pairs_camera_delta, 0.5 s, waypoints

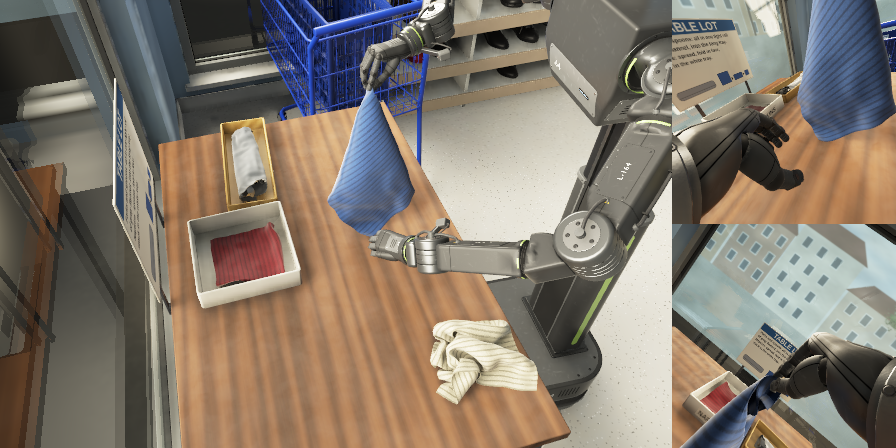R 77 -306 1218, -45 81 39, -76 -12 -64, 0, tips 13 30 106, 16 42 105, 2 40 106, -11 39 102, -23 40 91. L 132 50 1278, 13 22 97, 90 38 -20, 41, tips 13 -13 104, 18 -66 105, 3 -67 105, -11 -67 102, -23 -69 91. Base. Camera 1906, -3 -67 -74

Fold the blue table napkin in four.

R: position x=-3 y=+3 z=+38 rotation rx=+0.8 ry=-0.4 rz=-2.5 thumb thumb_x=+3 thumb_y=+26 thumb_z=-11 index index_x=+0 index_y=-14 index_z=-6 middle middle_x=+2 middle_y=-8 middle_z=-5 ring ring_x=+0 ring_y=+1 ring_z=+0 little little_x=+0 little_y=+0 little_z=+0 | L: position x=-11 y=-2 z=+16 rotation rx=-7.2 ry=+4.5 rz=+13.2 grip=+1 thumb thumb_x=+0 thumb_y=+0 thumb_z=+0 index index_x=+0 index_y=+0 index_z=+0 middle middle_x=+0 middle_y=+0 middle_z=+0 ring ring_x=+0 ring_y=+0 ring_z=+0 | base forward=+0 left=+0 turn_left=+0.0
